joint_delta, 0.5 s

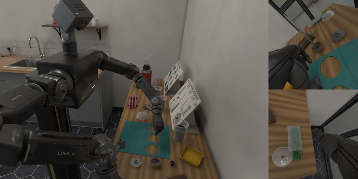R joints -7 100 -18 127 72 -59 85, 352 -363 237, -30 35 -89, 68 -57 -45, 24, tips 47 87 63, 22 119 83, 4 129 86, -15 121 82, -33 101 74. L joints 56 45 -88 86 103 -37 -54, 479 132 98, -2 -6 -100, -23 97 -6, 22, tips 13 -15 90, 14 -64 91, 5 -36 63, -8 -34 55, -18 -33 50. Torso joints 928. Base. Camera 478 -726 808, -14 89 -43, 98 17 2

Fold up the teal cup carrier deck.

R567248471480405373241501t500500500i500502498m500500500l500502497 L490499475506455512493500t500500500i500500500m500500499r500500500l500500500 B500500500
